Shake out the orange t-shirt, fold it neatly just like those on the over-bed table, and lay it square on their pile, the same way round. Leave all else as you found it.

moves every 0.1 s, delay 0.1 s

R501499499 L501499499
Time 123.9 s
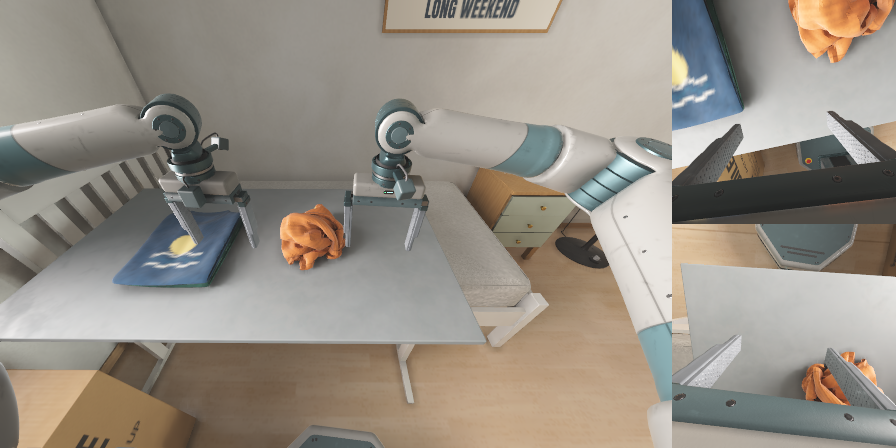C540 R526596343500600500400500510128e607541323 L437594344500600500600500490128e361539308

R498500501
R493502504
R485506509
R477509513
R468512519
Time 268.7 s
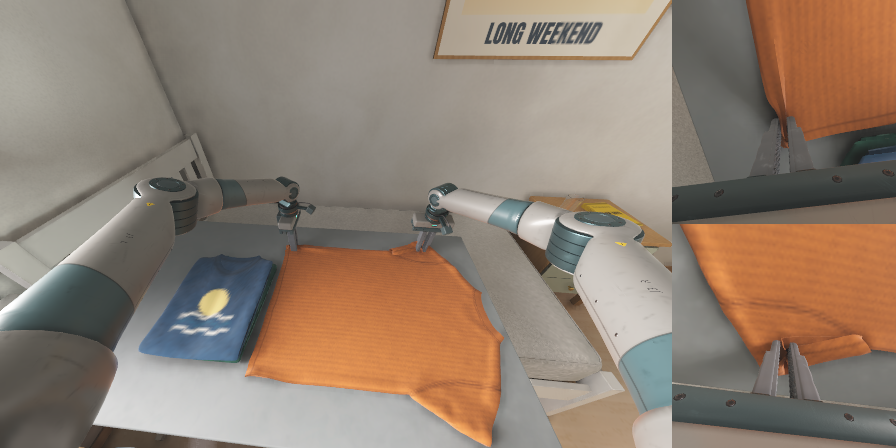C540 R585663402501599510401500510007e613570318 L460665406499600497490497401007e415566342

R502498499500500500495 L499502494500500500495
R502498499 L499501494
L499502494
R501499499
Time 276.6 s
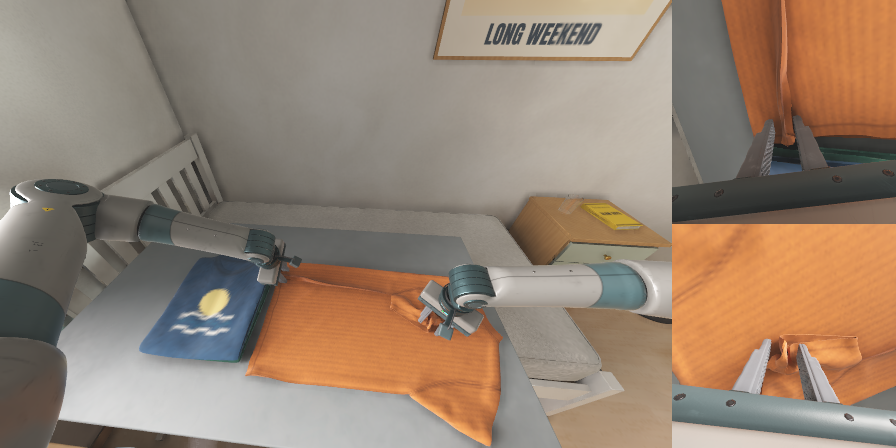C540 R569661326502599517428489569040e645569291 L456663371503595532490533406029e382558328

R501484498500497499500 L499500484483500501500e511489508
R502482497499494499504 L499500482484500501500
R502479497499491498500 L499500480485500501500
R502478497498487498500 L498500480487500502503
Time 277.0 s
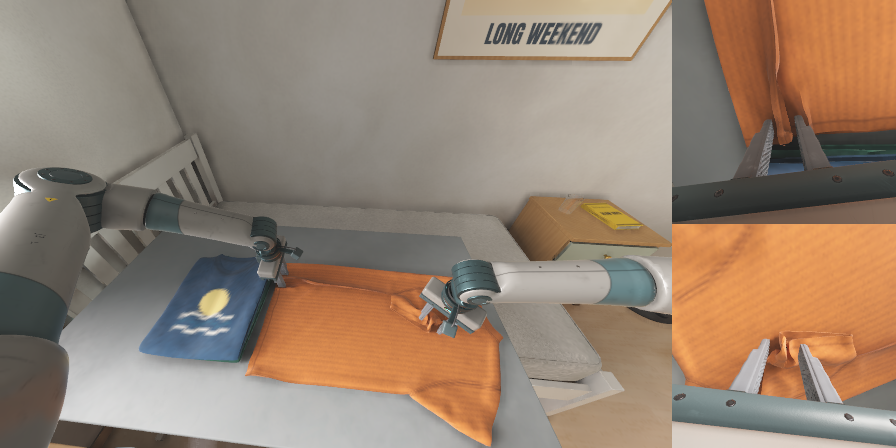C540 R569656326502599517426490566044e646566291 L456663366502599515490515402033e385554330

R502477497497485498500e501479501 L498500481488500501500
R503478497497484498500 L498499482490500501500
R503482496497485498500 L498497486
R503486495498485498504 L499493489
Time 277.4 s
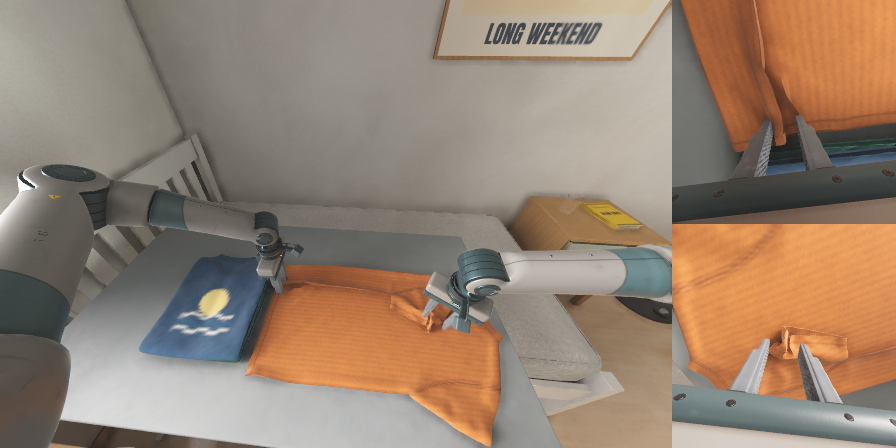C540 R570650325501599514416493554044e647560290 L455663360500600502490502401036e386554330

R504488493497483498500 L499487491
R505488491497480497503 L499483492499500500503
R506487490497477497500 L499481491
R506488488497475497500 L499481490
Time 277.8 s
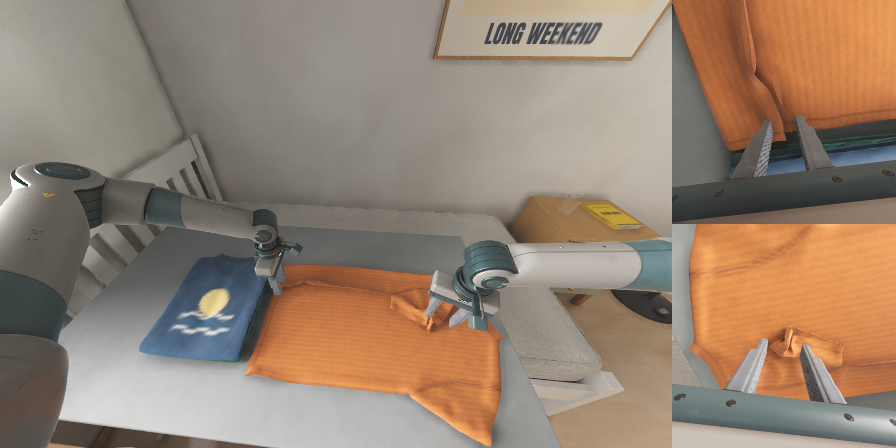C540 R571645323501599511406497534050e648556289 L455659357500600500490500401039e384552329

R506491487497474498500 L500483489e498487498
R506494487497474498500 L499485488e498488498
R506497487497474498500 L499488487e498490498
R506498487497474498500 L499489486500500500503e496494497
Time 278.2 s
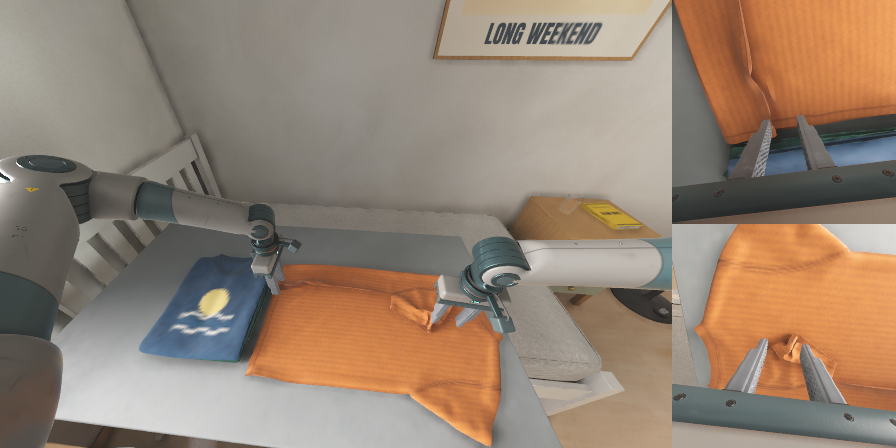C540 R573643319501600509401500510050e650554286 L455655354500600500490500401039e383548328

R506499486497474498500 L499490485
R506499486498474498500 L498490484
R506500485498474498500 L498490483
R506500485498474499500e504496492 L498491482
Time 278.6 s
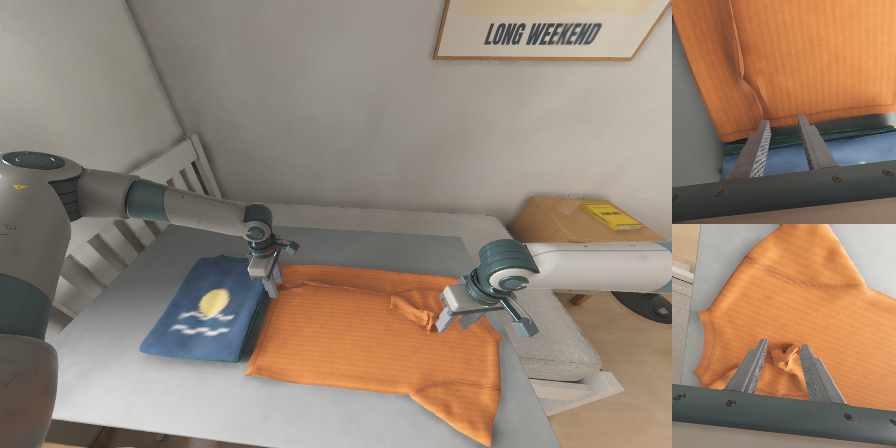C540 R575643315500600506402502482050e652553283 L454652350500600500490500401042e381547327

R506499485498475499500e503494493 L499492482
R506499485498475499500 L498492481
R505499484498474499500 L498493480
R505499484498474499500 L498493478500500500503
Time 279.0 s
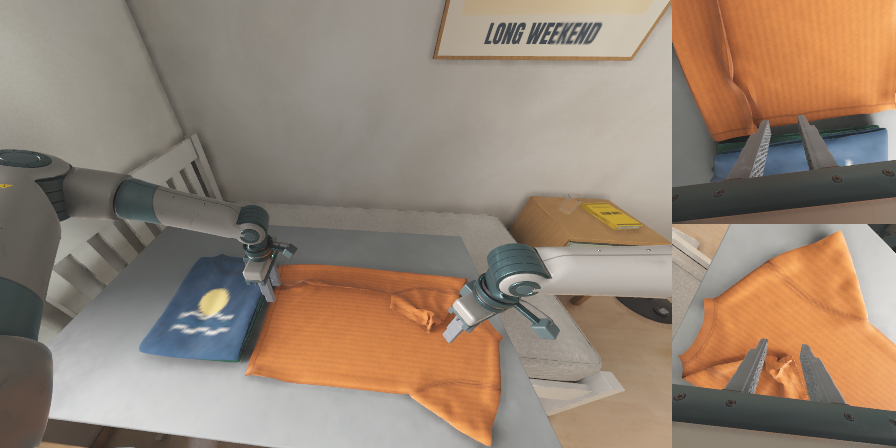C540 R577643311500600504410502456050e653551280 L454649345500600500490500401042e378546325

R505499484498474499500 L498495478
R505499483498474499500 L498495477
R505499483498474499500 L497496476
R505499483498475499500 L497496476
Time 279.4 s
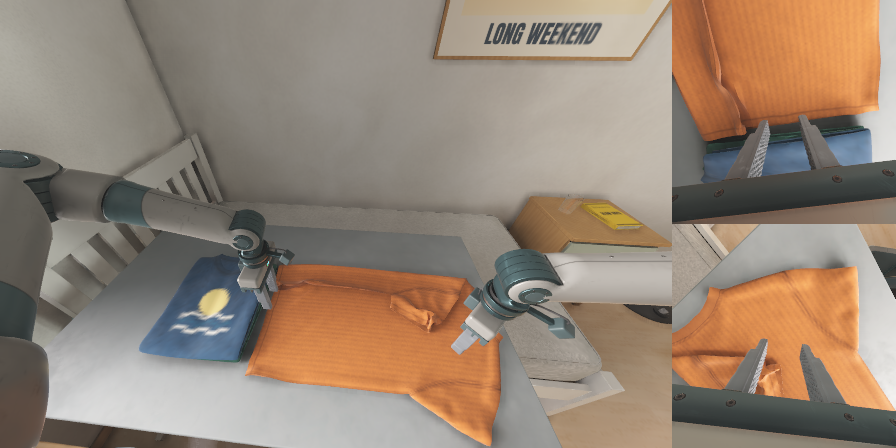C540 R579643305500600502429501429050e655551277 L453647337500600500490500401045e376545324

R504499485498478500500 L497497479
R503500487498483500500 L498498482e500497499
R502500491499489500500 L499499488e501499500
Le502498501
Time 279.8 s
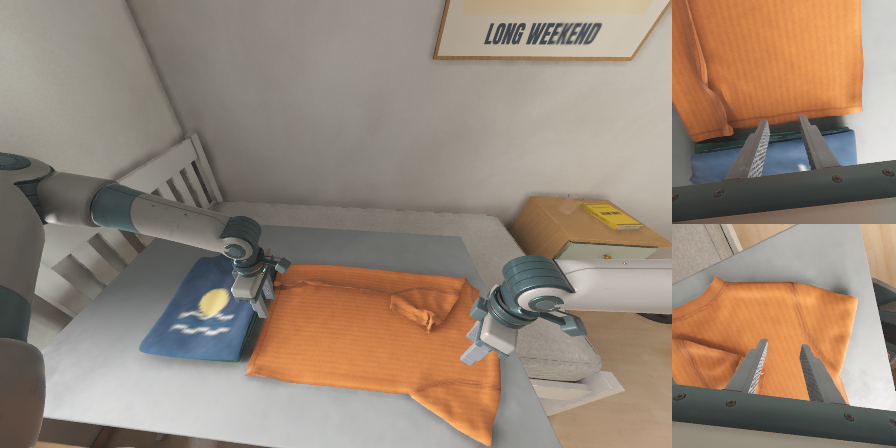C540 R580643302500600500445500416050e656551275 L452647332500600500490500401045e375545323

hold
hold
hold
B496500500
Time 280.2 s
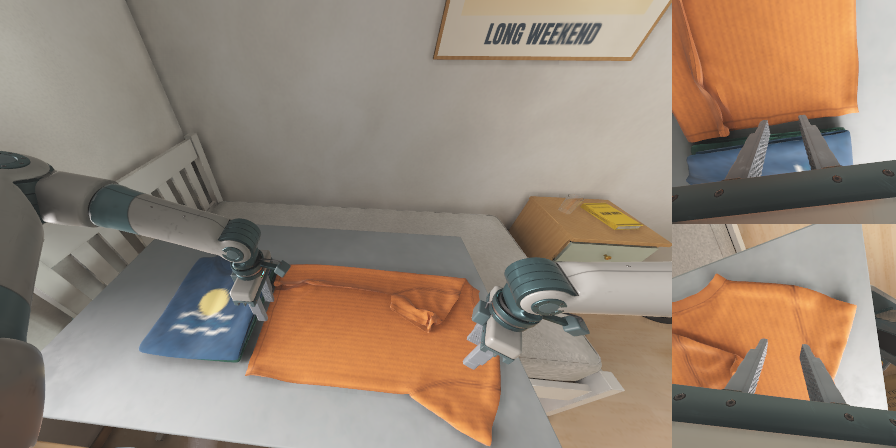C540 R580643301500600500447500415050e657551274 L452647331500600500490500401045e375545323

B484500500
B468500500
R499497496 B454500500
B446500500
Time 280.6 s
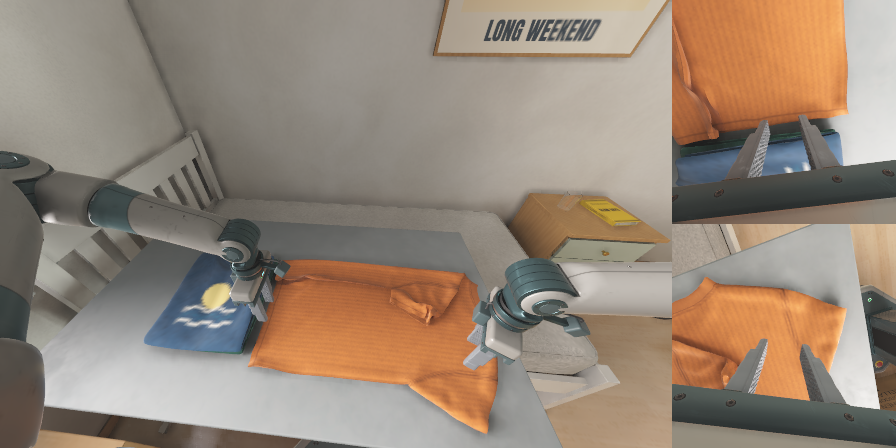C540 R580643300500600500447500415050e657551276 L452647330500600500490500401045e375545324

B445500500
B451500500
B464500500
B481500500
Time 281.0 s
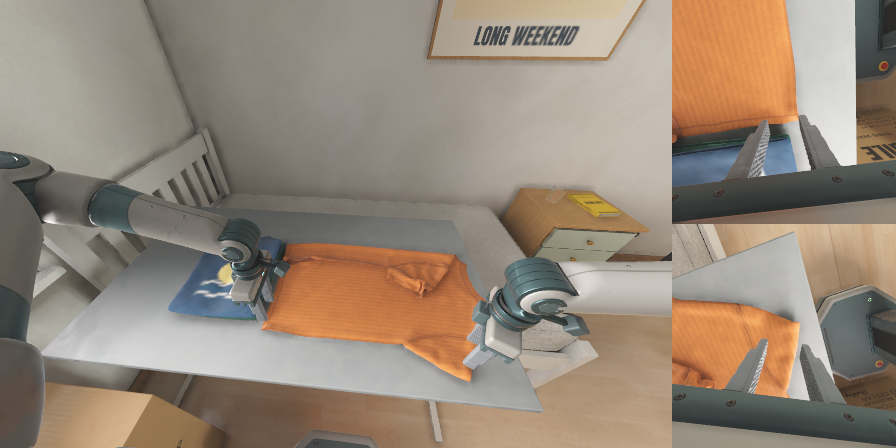C540 R580643302500600501447501415050e657551277 L452647332500600501490501401045e375545325

hold
hold
hold
hold
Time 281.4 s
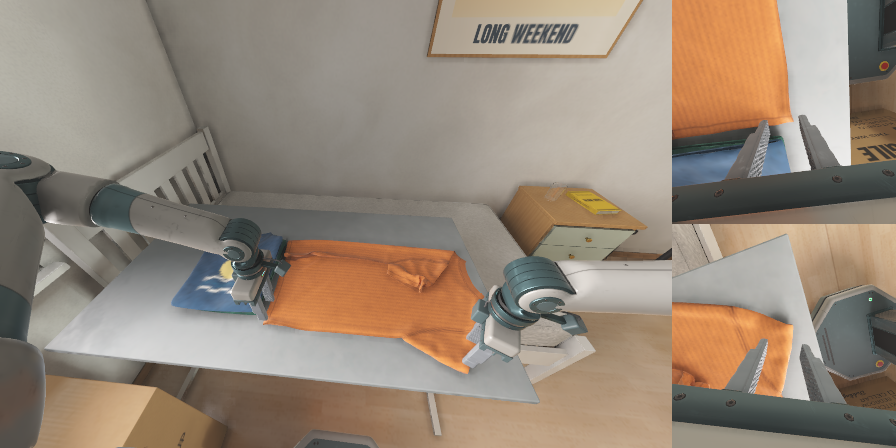C540 R580643301500600500447500415050e656551274 L452647331500600500490500401045e375545322

hold
hold
hold
hold
